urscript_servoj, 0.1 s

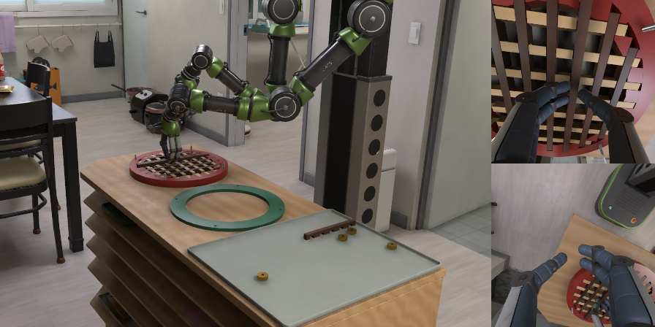R joints 25 -6 136 -22 -95 -153, 380 -402 973, 0 0 -100, -50 87 0, 17, tips 0 -17 145, 12 16 146, -12 16 146. L joints -37 35 62 33 -73 124, 558 -204 880, 0 0 -100, 1 -100 0, 12, tips 0 16 146, 12 -13 146, -12 -14 146. Torso joints 640. Base. Camera 1501 1530 1527, -56 -76 -32, -81 58 3
servoj([0.4311, -0.0978, 2.3697, -0.3765, -1.6611, -2.6776]) # right
rq_move(221) # right
set_thumb([0.000, -0.017, 0.145]) # right
set_index([0.012, 0.016, 0.146]) # right
set_middle([-0.012, 0.016, 0.146]) # right
servoj([-0.6377, 0.6148, 1.0851, 0.5694, -1.2779, 2.1687]) # left
rq_move(231) # left
set_thumb([0.000, 0.016, 0.146]) # left
set_index([0.012, -0.013, 0.146]) # left
set_middle([-0.012, -0.014, 0.146]) # left
set_torso([0.640])
set_base([0.000, 0.000, 0.0000])

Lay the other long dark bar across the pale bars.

rq_move(220) # right
set_thumb([0.000, -0.017, 0.146]) # right
set_index([0.012, 0.016, 0.147]) # right
set_middle([-0.012, 0.016, 0.147]) # right
servoj([-0.6412, 0.6194, 1.1077, 0.5640, -1.2987, 2.1869]) # left
rq_move(227) # left
set_thumb([0.000, 0.016, 0.145]) # left
set_index([0.012, -0.015, 0.146]) # left
set_base([0.000, 0.000, -0.0002])
